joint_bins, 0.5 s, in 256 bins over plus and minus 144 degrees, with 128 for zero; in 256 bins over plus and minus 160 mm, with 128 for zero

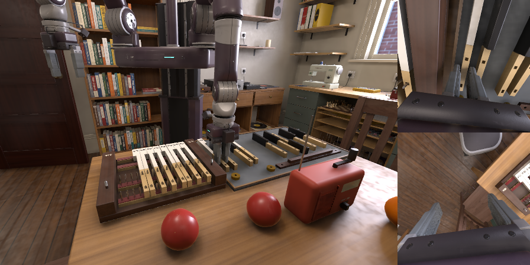R joints 6 21 9 131 0 19 -6, 347 -220 296, 0 0 -100, 0 100 0, 94. L joints 27 40 72 66 -2 3 14, 315 317 34, 0 0 -100, -62 78 0, 18. Torso joints 822. Base. Camera 861 391 341, -90 -25 -36, -27 96 1

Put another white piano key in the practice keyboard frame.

128 128 128 128 128 128 128 255 128 126 128 130 128 129 128 0 128 128 128 128
